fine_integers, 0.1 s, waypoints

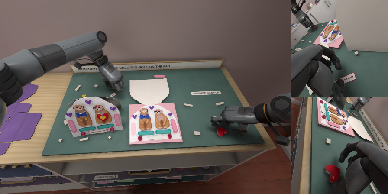R 386 -318 38, 0 0 -100, 52 85 0, 30, tips 18 14 108, 27 78 109, 6 44 75, -13 40 66. L 594 150 39, -2 1 -100, 54 84 0, 11, tips 17 -27 108, 26 -65 109, 6 -44 75, -13 -40 67. Base. Camera 127 -1 558, 63 0 -78, -1 -100 0
38648,-31763,3818,-8571,-30223,68,2998,1763,1450,10808,2684,7810,10903,560,4385,7476,-1311,4021,6646,59424,14962,3863,-8787,-29985,-40,1104,1738,-2705,10800,2562,-6534,10932,560,-4384,7472,-1309,-4011,6661,0,0,0

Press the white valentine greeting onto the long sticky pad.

38614,-31778,3828,-8527,-30240,101,3050,1769,1431,10806,2708,7794,10900,560,4391,7426,-1314,4011,6632,59335,14897,3952,-8924,-30020,-66,1134,1730,-2644,10886,2633,-6536,10931,560,-4386,7484,-1316,-4010,6672,33,-1,2
